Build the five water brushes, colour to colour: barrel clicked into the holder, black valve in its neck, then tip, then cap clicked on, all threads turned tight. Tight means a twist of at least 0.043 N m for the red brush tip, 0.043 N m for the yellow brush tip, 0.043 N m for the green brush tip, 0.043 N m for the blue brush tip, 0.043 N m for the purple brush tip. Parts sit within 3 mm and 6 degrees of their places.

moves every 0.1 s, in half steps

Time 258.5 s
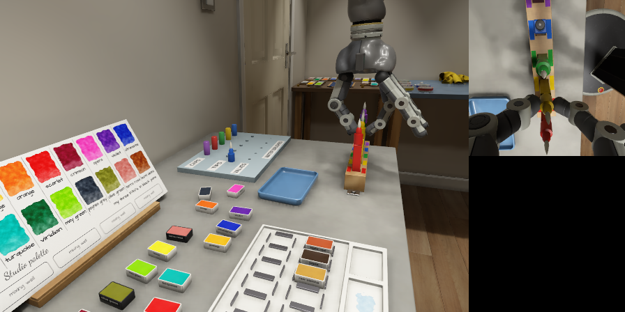C520 R571542416504600497581495441013t500480675i530610669m500517677r470610669e581399354

R502502499500604500500r500494503
R502502499500606500500i500495503
R500500500500598500500t500505498i500497502m500492497r500498501
R500500500500560500500t500502499i500499500m500497499r500501500
R501500502500514500500t500499500i500503498m500501500r500502499
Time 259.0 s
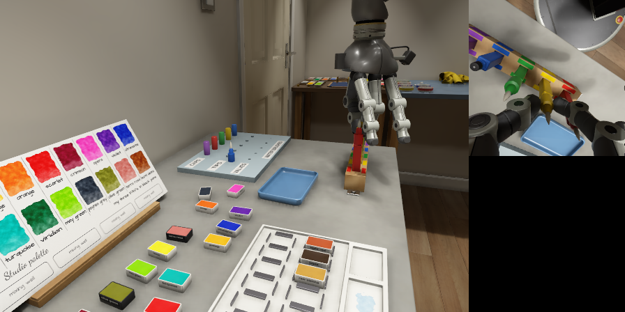C520 R571542416500600495506495400014t500480675i530604672m500517677r470604672e576409345

R501500502500454500500t500498500m500502500
R502500499500406500500t500497500m500503500
R502500499500388500500
R500498500500386500500
R500498500500388500500t500499500i500501499r500502499
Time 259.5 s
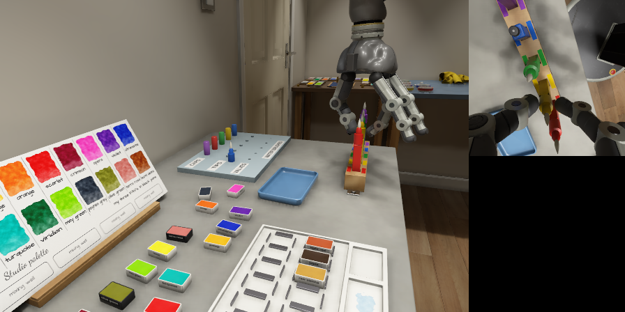C520 R571542416504600497576495435020t500477676i530607671m500521677r470606671e581400353

R500498500500388500500t500499500i500509494m500501500r500510493
R500500500500388500500t500499500i500513490r500514490
R500500500500388500500t500499500i500513490r500514490
R500500500500390500500i500509492r500510492
R500498500500398500500t500504500i500507494m500497500r500507494
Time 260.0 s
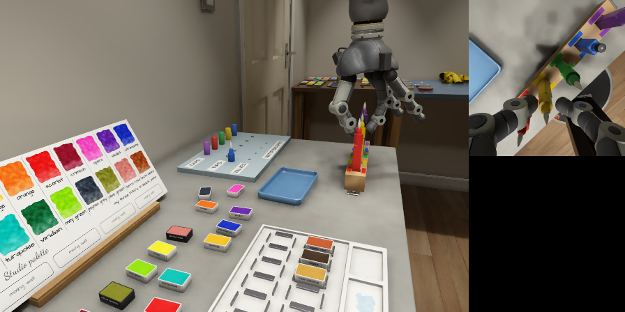C520 R571542416505600502593495536022t500476676i530621660m500521678r470621660e589390365

R502498499500438500500m500496500
Rt500504500r500502498
R500500500500502500500t500499500m500496500
R501500502500508500500m500496500
R501500502500514500500t500502499m500498499
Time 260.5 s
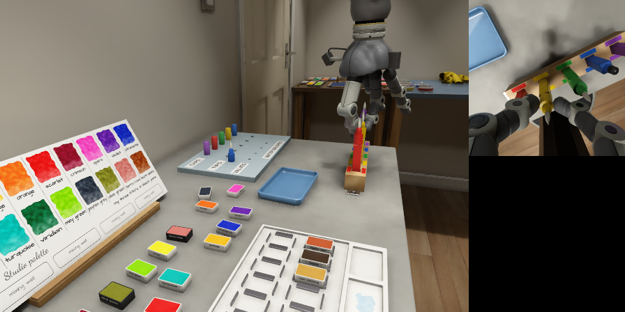C520 R571542417504600503581495559016t500478676i530625657m500517678r470624657e591389368

R500500500500526500500t500506498i500496504m500495498r500496504
R499502498500558500500t500510497i500493506m500492496r500493506
R500502500500590500500m500491496r500493506
R500502500500604500500i500492506r500492506
R500502500500606500500t500507498i500492506m500490497r500492506
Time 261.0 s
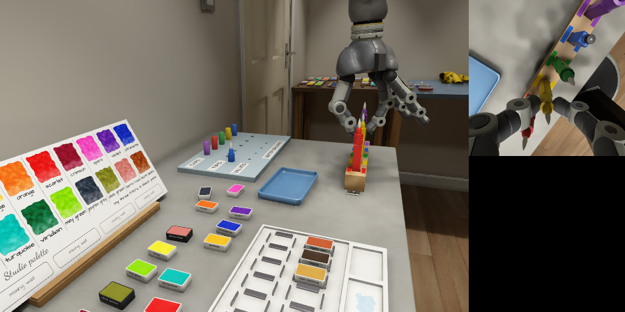C520 R571542416505600500600495499013t500481675i530617663m500517677r470617663e586393361

R500502500500606500500i500492506r500492506
R500502500500606500500t500506498i500492505r500492505
R500502500500604500500i500492505r500492505
R502502499500604500500i500492505r500492505
R502502499500606500500i500492505r500492505
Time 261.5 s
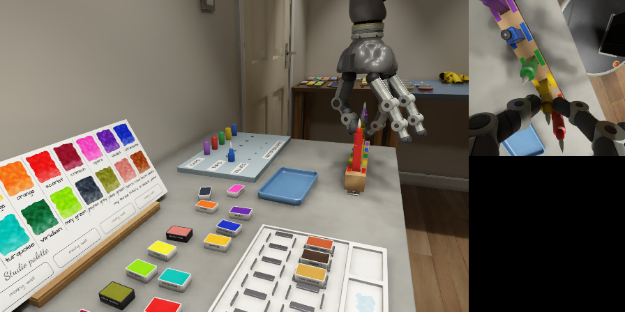C520 R571542416502600496551495414013t500481675i530605671m500517677r470605671e579403350

R500502500500598500500t500505498i500495503m500492497r500495503
R500500500500562500500t500502499i500501499m500497499r500501499
R500500500498514501500t500499500i500505497m500501500r500505497
R502502499500454500500t500498500m500502500
R502500499500406500500t500497500m500503500
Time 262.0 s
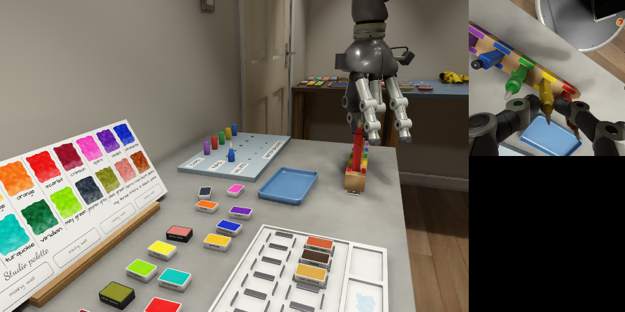C520 R571542416501600495520495402016t500479675i530605671m500519678r470605672e577407347

R500498500499388498500
R500498500500386500500
R500500500500388500500i500503498r500503498
R502500501500388500500t500499500i500510493m500501500r500511493
R500498500500388500500i500512492r500512492
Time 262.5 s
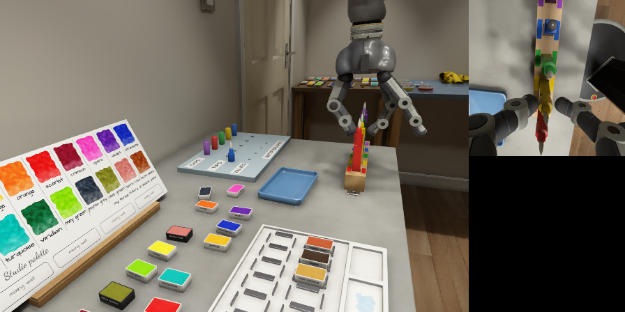C520 R571542416505600498596495473021t500477675i530609669m500521678r470609669e584396358

R500498500500390500500
R500500500500390500500i500506495m500501500r500505496
R500500500500396500500t500503500i500507494m500497500r500508493
R500500500500438500500t500504500m500496500
Ri500507494
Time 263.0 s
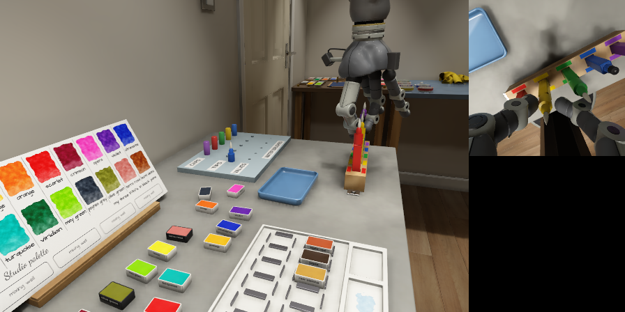C520 R571542417504600503580495560018t500478676i530621660m500519678r470622659e591389368

Rt500499500m500496500
Rm500496500
Rt500502499m500498499r500501499
Rt500505499i500498502m500494498r500499501
R500500500500502500500t500507498i500493506m500492497r500494505
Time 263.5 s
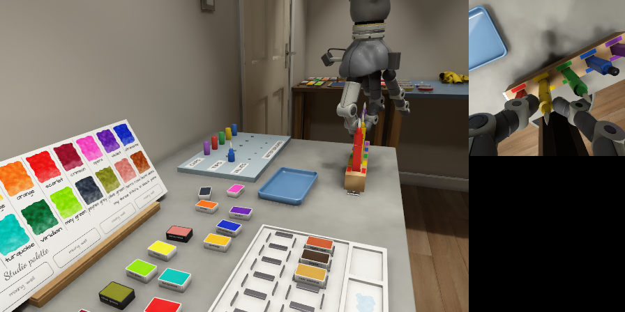C520 R571542417504600503580495560015t500479675i530624657m500517678r470623659e591389368

R500500500500512500500t500508498i500490508m500490496r500491507
R502500499500528500500i500491507m500489496r500491507
R502500499500560500500t500508497i500492506m500488495r500492506
R500500500500590500500t500509497i500492505m500486494r500492505
R500502500500604500500t500511496i500492505m500484493r500492505
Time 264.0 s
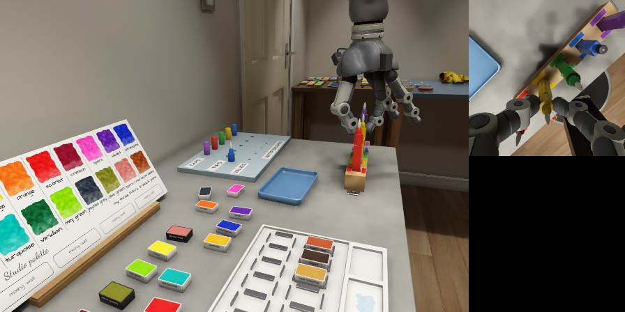C520 R571542416505600501598495519013t500480675i530612667m500516677r470611668e587392363

R500502500500606500500t500512495i500492505m500482492r500492505
R500500500500606500500t500513495i500492505m500481491r500492505e471538452
R500500500500606500500i500492505m500480491r500493504
R500500500500604500500i500494503r500496502
R500500500500604500500
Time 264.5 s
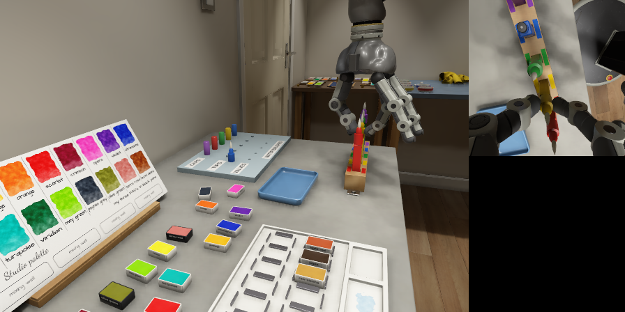C520 R571542416503600496567495426012t500481675i530600674m500516677r470600674e580402352

R500500500500606500500r500498501
R500500500500598500500t500510497i500499500m500485494
R500500500500562500500t500503499i500501500m500495498r500499500
R500500500500514500500t500499500i500501500m500501500r500501500
R502500499500454500500t500498500m500502500
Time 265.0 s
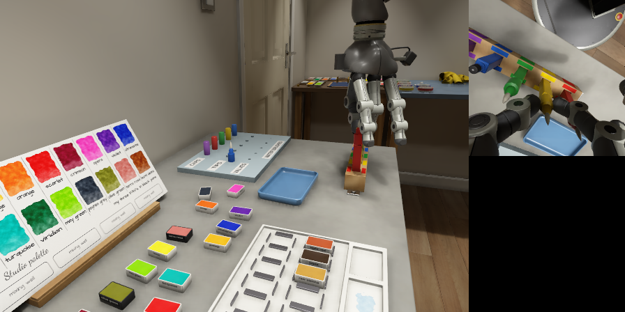C520 R571542416500600495507495400014t500480675i530599675m500517677r470599675e576409344

R502500499500406500500t500497500m500502500
R500500500500388500500m500502500
R500498500500386500500
R500498500500388500500
R500498500500388500500i500511493m500502500r500510494
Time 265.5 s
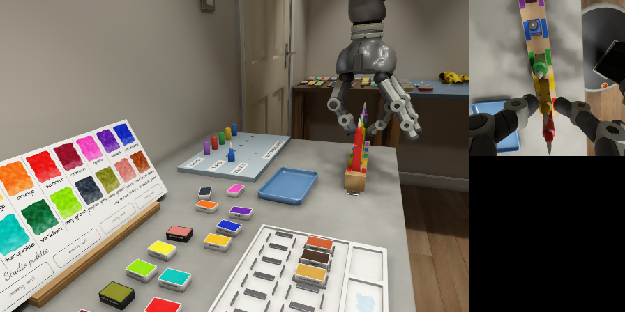C520 R571542416504600497588495452019t500477676i530599675m500519677r470600675e582399355

R500500500500388500500
R500500500500396500500t500503500i500524483m500497500r500523483
R500500500500438500500t500504500
hold
R502500499500502500500t500499500m500496500
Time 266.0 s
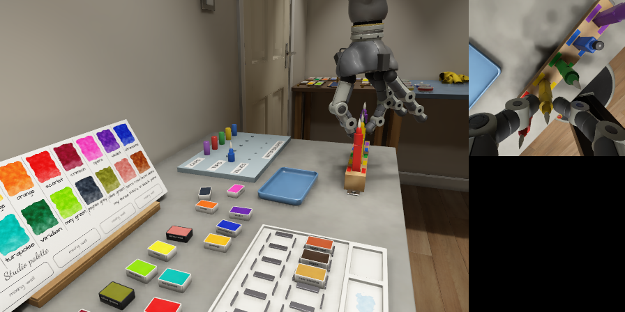C520 R571542416505600501598495522015t500479676i530624658m500518678r470623659e587392363

R502500499500508500500t500501500m500499500
R502500499500514500500t500505498i500499501m500492497r500498502
R500500500500526500500t500512496i500495504m500485494r500493506
R500500500500558500500t500515494i500491508m500480491
R500500500500588500500r500492506
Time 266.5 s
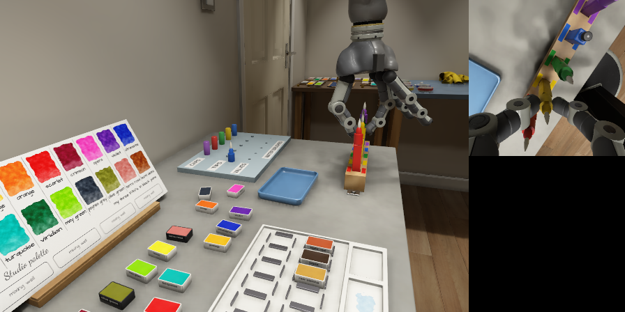C520 R571542416505600500600495496012t500480675i530620661m500516677r470619662e585394360

R500500500500602500500t500514495i500492506r500492506
R500502500500604500500i500492506r500492506
R500502500500604500500i500492506r500492505
R500500500500604500500t500513495i500492505m500480491r500492505
R500500500500604500500i500496502r500493504
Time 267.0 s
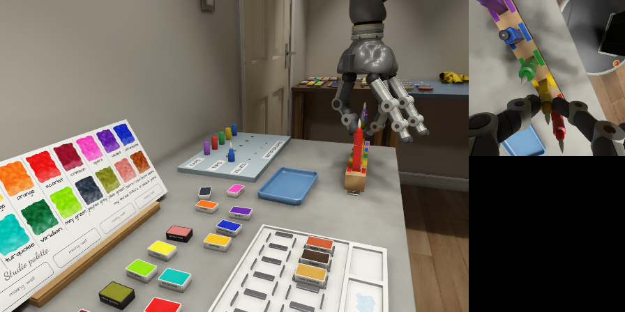C520 R571543416502600496550495414011t500481675i530608670m500516677r470607670e578404349

R500502500500596500500t500510497i500500499m500485494r500495503
R500502500500560500500t500503499i500504498m500495498r500501500
R500500500500516500500t500499500m500501500r500504498
R500500500498464501500t500498500m500502500
R500500500500424500500t500497500m500503500
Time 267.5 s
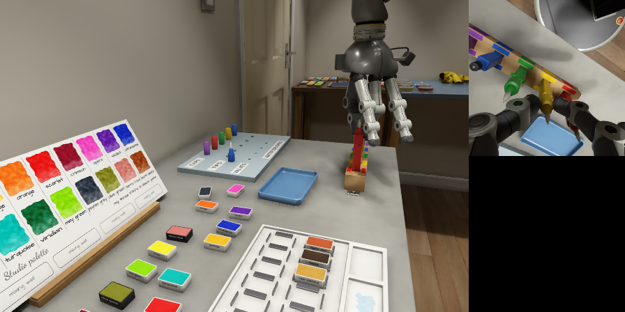C520 R571543416501600495517495402015t500479676i530610669m500518678r470607671e576408346

R501500502500410500500r500501499
R502498499500408500500t500498500
R500498500500410500500i500505496m500502500r500505496
R500498500500412500500i500510492r500511492
R500500500500412500500t500499500i500508494m500502500r500513490
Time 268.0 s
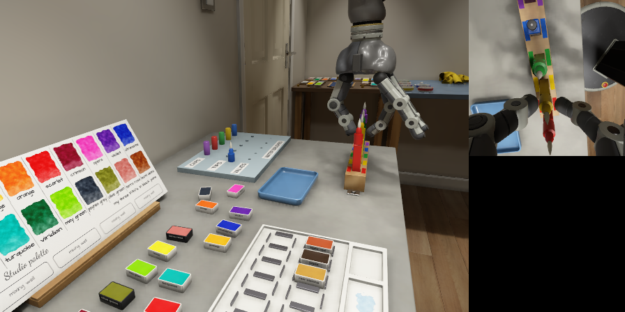C520 R571542416504600497586495449021t500477676i530610669m500521678r470612667e581399354

R500500500500418500500t500504500i500515488m500497500r500513490
R500498500500452500500
hold
R500500500500502500500t500499500m500496500
R502500499500506500500
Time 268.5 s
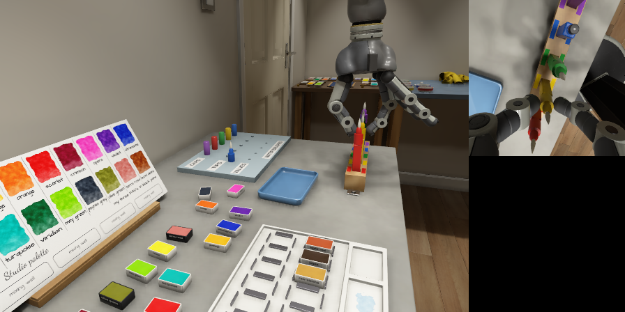C520 R571542416505600499599495485016t500479676i530624658m500518678r470625657e584395359

R502500501500514500500t500505498i500499500m500494498r500499501
R500500500500524500500t500512496i500496504m500487495r500495504
R498502501500546500500t500516494i500492507m500481491r500491508
R500502500500568500500i500492507
R500500500500578500500t500514495i500491507m500480492r500492506
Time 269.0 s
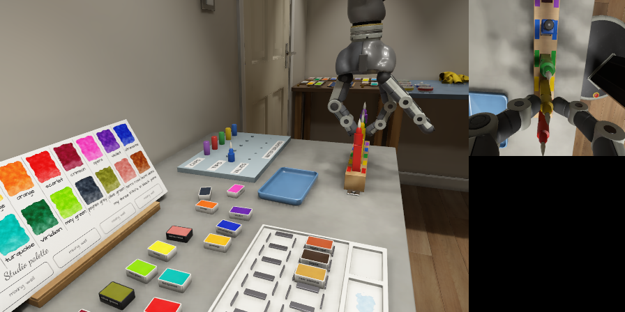C520 R571543416504600497587495452012t500481675i530617664m500516677r470618663e582399355

R500500500500578500500i500492505r500492506
R500502500500578500500i500494504r500492506
R500502500500572500500i500496503r500492505
R500500500500544500500i500493504m500480491r500495503
Ri500495503r500498501
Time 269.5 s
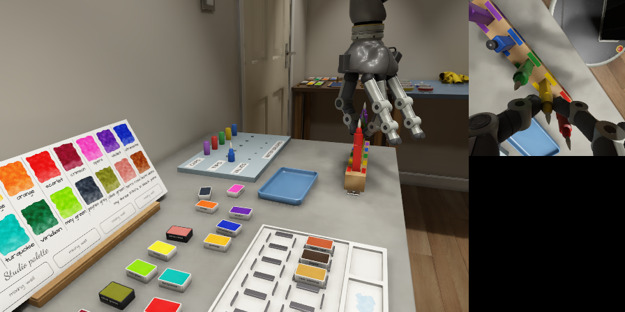C520 R571543416502600495540495409011t500482675i530608670m500516677r470606671e577406348

R500500500500502500500i500498501r500496502
Ri500497501
hold
R499500498500504500500r500496502
R499500498500524500500i500495502r500496502
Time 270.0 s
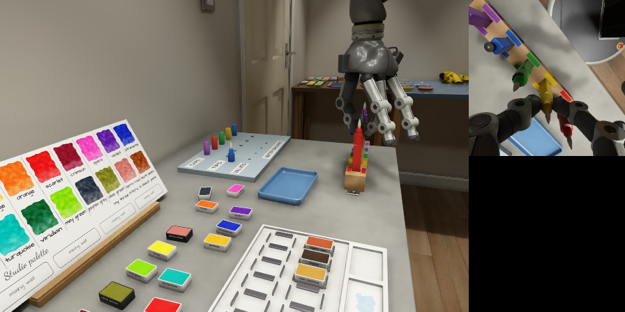C520 R571543416502600495536495407012t500481675i530601674m500516677r470601674e577406348

R501500498500542500500
R502502499500546500500i500495502r500496502
R500502500500538500500
R502500499500522500500
R504500499
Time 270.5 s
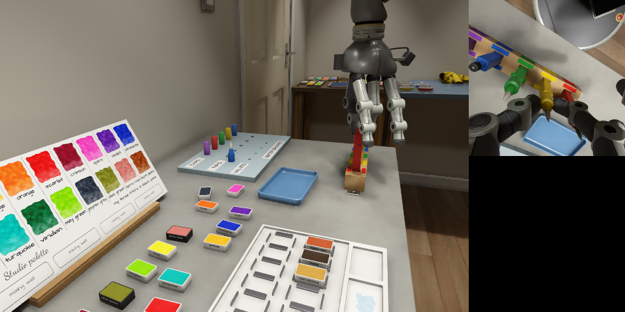C520 R570543416500600495506495400011t500481675i530595676m500516677r470597676e575410344

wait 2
Rt500507497m500490496
R504500499500498500500t500501500m500499500
Rt500498500m500501500
R504498499499502498500t500497500m500503500
R502480499t500496500m500504500
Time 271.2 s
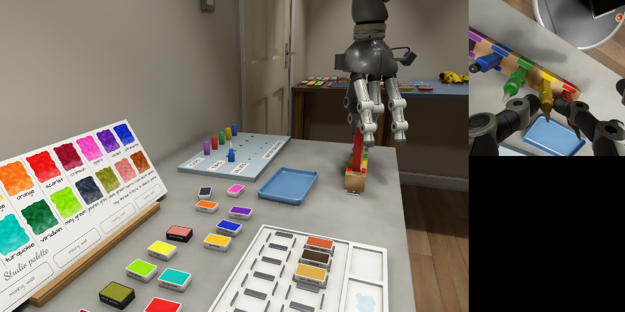C520 R571542416500600495506495400016t500478676i530595676m500518677r470597676e576410344

R499458502500500500500
R488438508501494502500i500504498r500504498
R470432517501488502500t500497500i500515492m500504500r500515491
R443450532502476501500t500497500i500520488r500520487
R415474544505466503500i500519488r500519487
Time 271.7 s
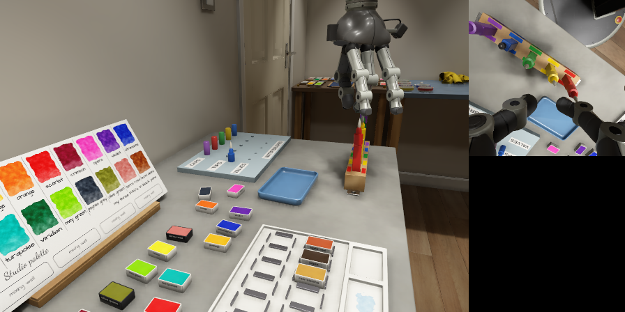C520 R564528420499600496516496401025t500475676i530607670m500523678r470609669e583402344

R402492548507462502500i500515489r500514490
R401500546505458503500t500499500r500509493
R402506542505456503500i500507495r500505496
R400512543505454503500r500502498
R400522536504452501500r500503497
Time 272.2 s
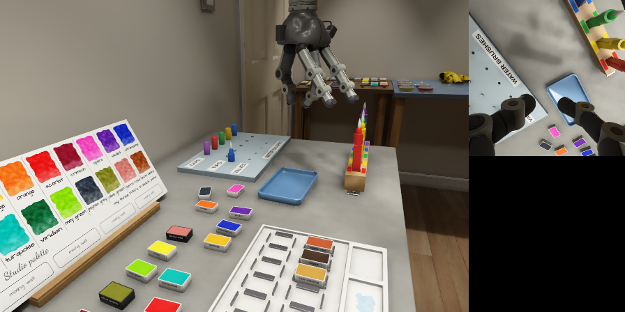C520 R537528432499600500554501416028t500473676i530624657m500524678r470622659e572409355

R399528532502450499500m500501501
R402536527499448498500r500503497
R404544522499446498500m500501500
R407554517499444498500
R414560511497444497500
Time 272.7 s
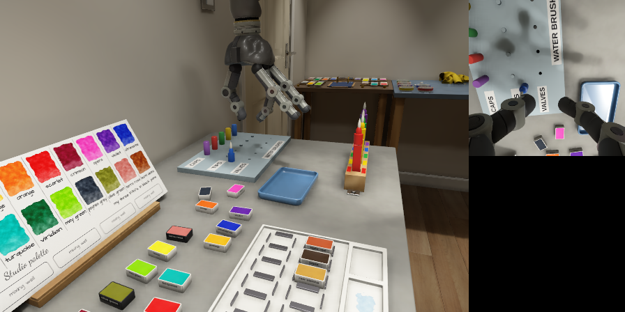C520 R510539440503600500588497452029t500473676i530624657m500525678r470622659e560424369

R435554505495454497500
R457540502496468499500
R479520500499484502500
hold
R502500499501500502500
